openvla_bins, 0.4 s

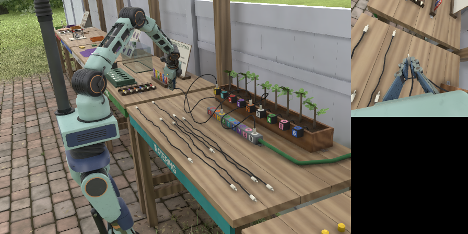R -18 -178 2143, -1 56 83, 52 -70 48, 10. Base. Camera 1595, -9 -93 -36

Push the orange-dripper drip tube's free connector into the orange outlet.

157 126 67 113 127 71 0 128 128 128
